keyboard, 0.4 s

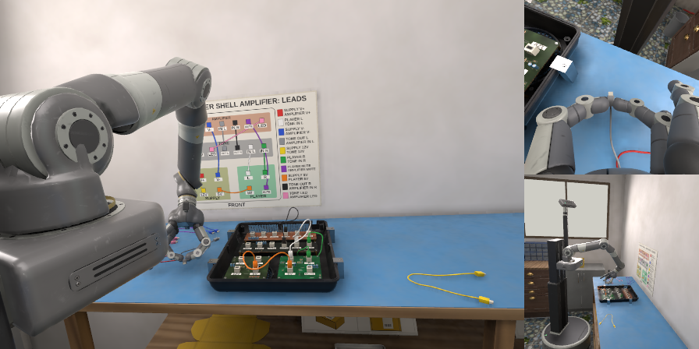R -267 399 800, 3 74 -67, -98 -12 -17, 5, tips 0 -16 158, 30 101 173, 0 12 160, -30 102 173. Base. Camera 437, -2 19 98, 100 8 0

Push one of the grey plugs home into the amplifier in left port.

> d16 r34 w54 i9 q2 l3 x5 thumb 0 2 -1 index 0 -5 2 middle 0 -4 -2 ring 0 -7 3
